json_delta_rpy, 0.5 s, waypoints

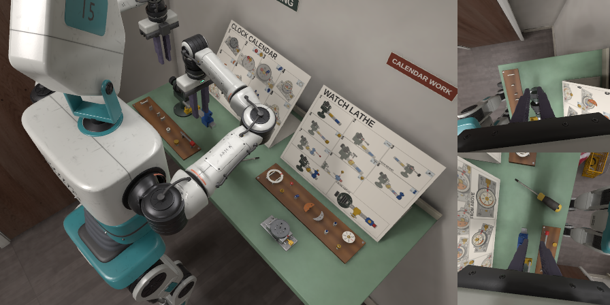R 419 60 151, 1 0 -100, -99 11 -1, 30. L 482 319 198, 0 0 -100, 99 -11 0, 20. Base. Camera -119 -585 1003, 44 42 -79, 70 -72 1

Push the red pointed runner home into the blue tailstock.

{"right": {"position": {"x": -55.1, "y": -12.3, "z": -81.7}, "rotation": {"roll": -0.2, "pitch": 0.3, "yaw": 0.0}}, "left": {"position": {"x": 0.1, "y": -0.3, "z": 0.1}}, "base": {"forward": -0.2, "left": 0.0, "turn_left": 0.0}}
